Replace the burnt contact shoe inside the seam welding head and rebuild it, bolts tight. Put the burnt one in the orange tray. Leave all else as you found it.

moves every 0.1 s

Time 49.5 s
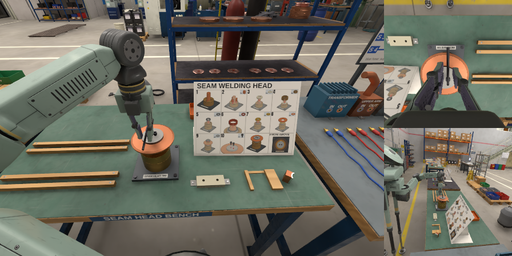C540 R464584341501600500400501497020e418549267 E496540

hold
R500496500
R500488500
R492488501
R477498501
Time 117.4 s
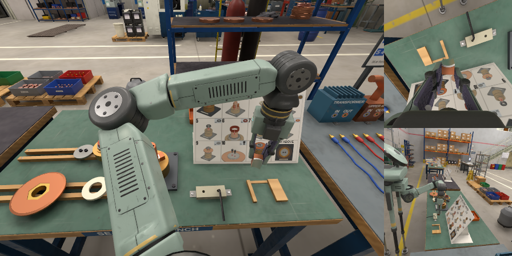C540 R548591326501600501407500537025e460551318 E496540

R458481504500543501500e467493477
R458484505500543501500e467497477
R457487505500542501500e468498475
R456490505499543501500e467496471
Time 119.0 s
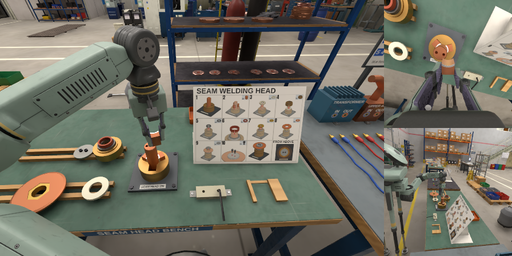C540 R472582335501600500597499526025e418548267 E496540

R475495503500525501500e498496488
R488495502500514501500e500495494
Re500500498
R500500500
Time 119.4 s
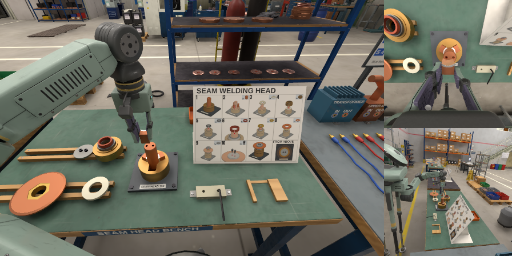C540 R465581336500600500600500503025e418547264 E496540

hold
B499500500
B490500500
B477500500
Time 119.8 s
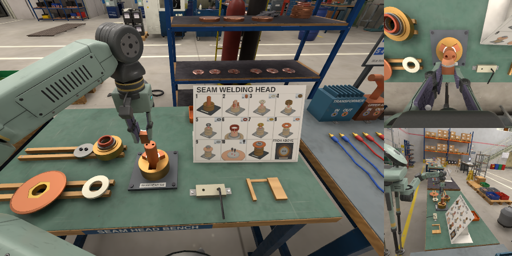C540 R465582336500600499600500503025e418547264 E496540

R500497498501500500500 B467499500
B468499500
B481500500
hold
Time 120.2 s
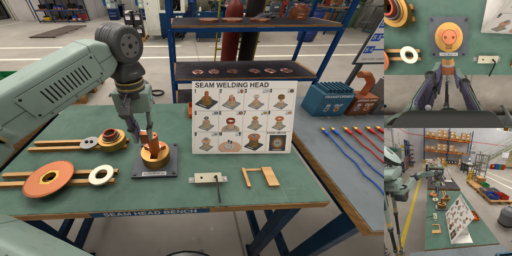C540 R465581336500600501600500503025e417548265 E496540

hold
hold
hold
hold
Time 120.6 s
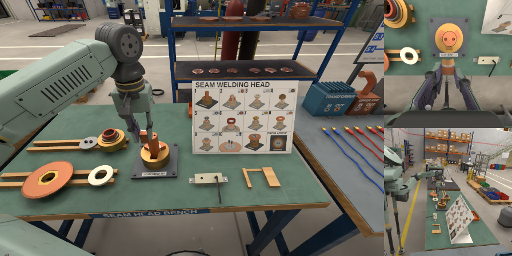C540 R465581336500600500600500503025e418547264 E496540

R500500500
hold
hold
hold
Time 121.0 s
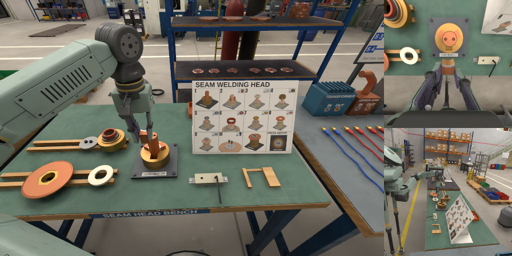C540 R465581336500600500600500503025e418547264 E496540

R501516502
R501533504
R501545507
R501546508
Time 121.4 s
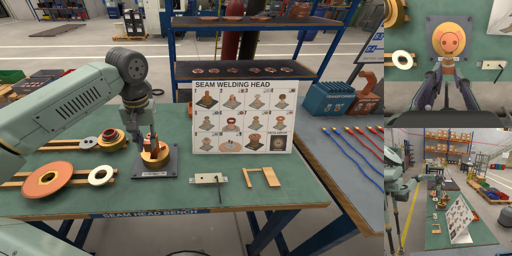C540 R465596338500600500600500503025e416553265 E496540

R501542508
R500531507
R500517504
hold
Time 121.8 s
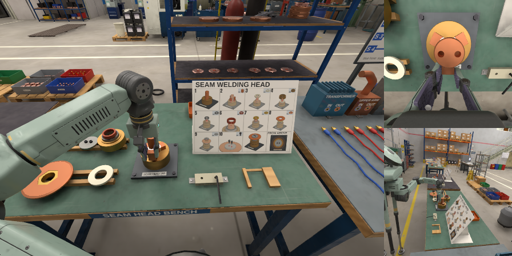C540 R465607340500600500600500503025e415560267 E496540

hold
hold
hold
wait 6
R500500505
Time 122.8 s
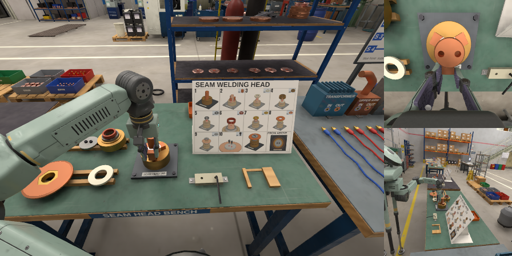C540 R465607341500600500600500503025e414560267 E496540

R501500509
R501501508
R500501505
R500502503
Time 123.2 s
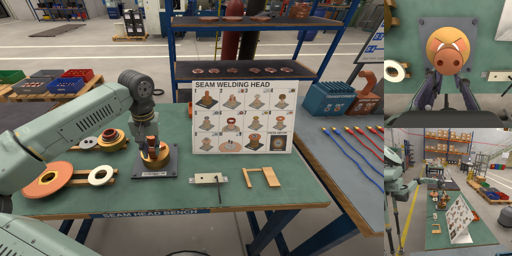C540 R466608343500600500600500503025e415561270 E496540

R500503502
R500505502
R500506502
hold
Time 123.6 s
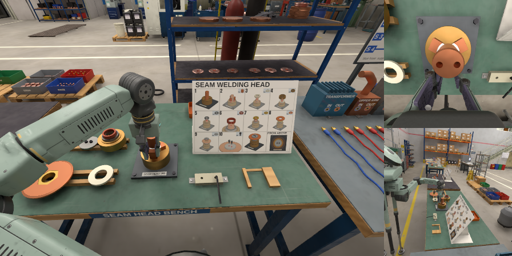C540 R466610343500600500600500503025e415561270 E496540

hold
hold
R499505502
R500509501
R500510501
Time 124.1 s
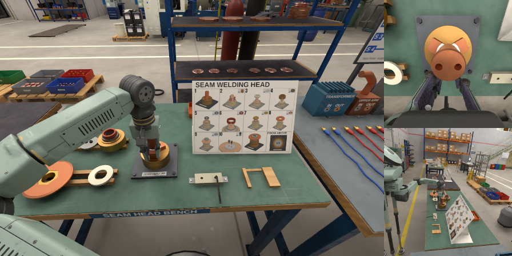C540 R466611343500600500600500503025e415562270 E496540

R500507501500500500514
R500504501
hold
hold
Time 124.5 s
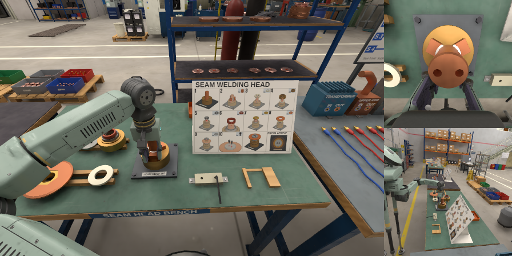C540 R466614343500600500600500503039e415563270 E496540

hold
hold
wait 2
R500488498
R499477493500498500500
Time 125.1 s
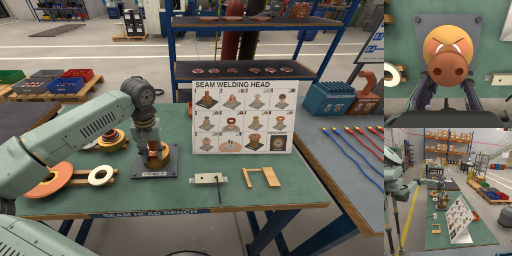C540 R466612343500600500600500503040e415563269 E496540

R496472477500492500500e498481478
R491475460500484500540
R482483452500473500540
R472491454499464500540
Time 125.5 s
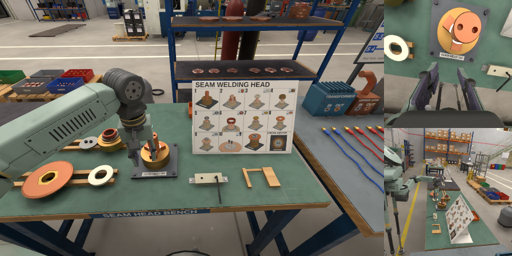C540 R461602329500600501597500526045e413556254 E496540

R458497467499460500540
R447499482499459500540
R440501492499459499539
R439502498500460500500
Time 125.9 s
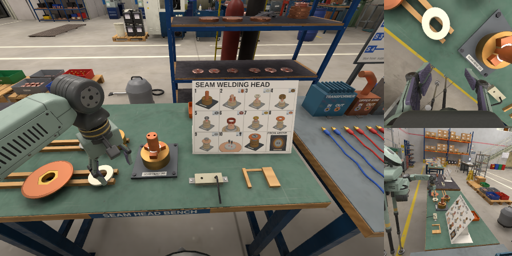C540 R441601320500600500566500575079e412554235 E496540

R444508509500459501500e502494493
R455516519500460501500e501494509
R468526528500465501500
R479534530500471501500
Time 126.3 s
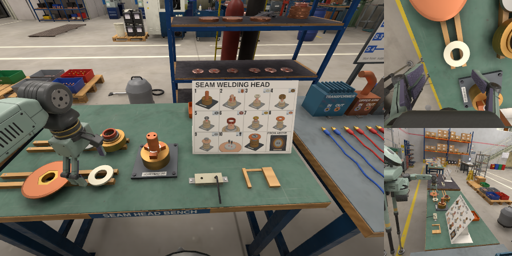C540 R421607327501600500515500599101e412553237 E496540

R489535522500482501500
R496530511501492501500
R499517504501497501500
R500506501
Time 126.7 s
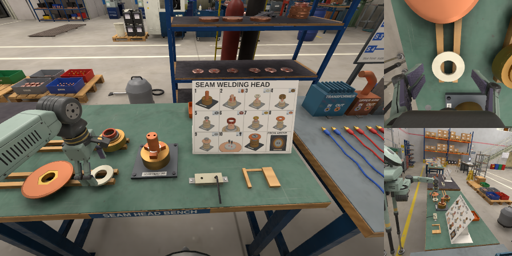C540 R418619333500600500497500600101e411558243 E496540

hold
R501500500
hold
hold
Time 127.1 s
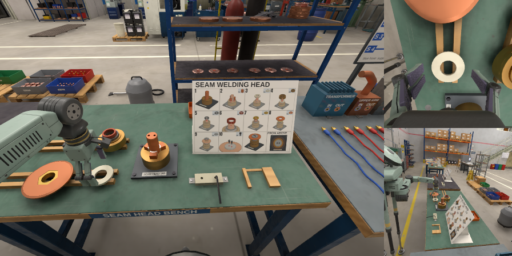C540 R418619333500600500497500600101e411558243 E496540

R500507500
R501514500
R501516500
R500513500
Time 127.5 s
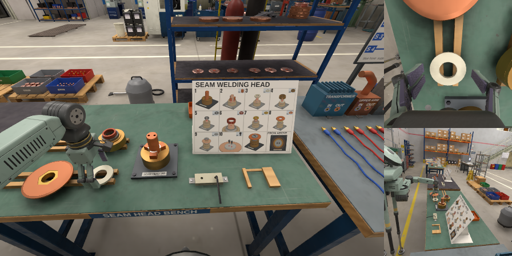C540 R419624333500600500497500600101e411560243 E496540

R500508500
hold
R500500500
R500500500500500500460
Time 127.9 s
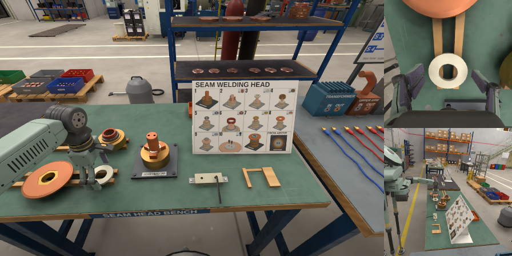C540 R419626333500600500497500600101e410561243 E496540

R500500500500500500460
R500500500500500500460
R500500500500500500460
R500500500500500500460
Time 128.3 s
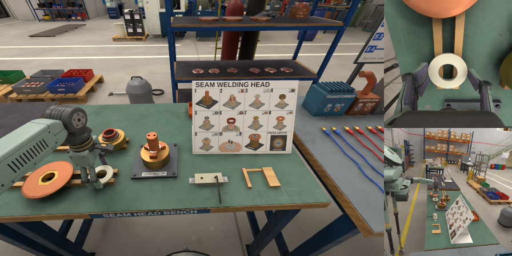C540 R419626333500600500497500600083e410561243 E496540

R500500500500500500460
R500500500500500500490
R500500500500500500490
R500500500500500500490
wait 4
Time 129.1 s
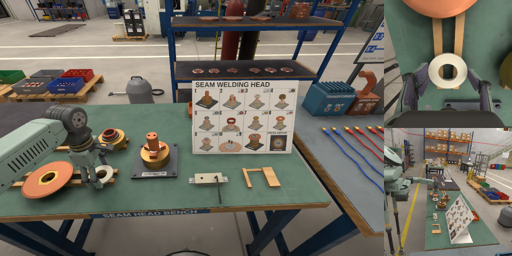C540 R419626333500600500497500600082e410561243 E496540

R499485500
R499468500
R500453500
R502447501
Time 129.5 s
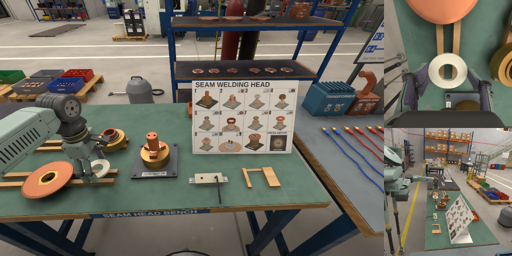C540 R418614333500600500497500600082e412556242 E496540

R506447503
R511451505
R517459507
R522467510
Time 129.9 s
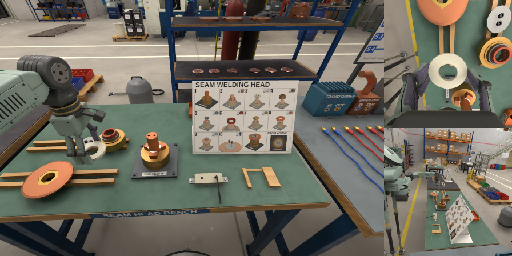C540 R423593334500600500497500600082e415546245 E496540

R527476512e503496519
R531483514e501503522
R535489516
R540493518
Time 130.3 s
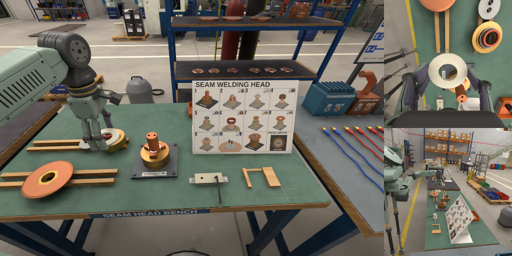C540 R436585340500600500497500600082e417544254 E496540

R544497519
R546499520
R545501521
R544502520
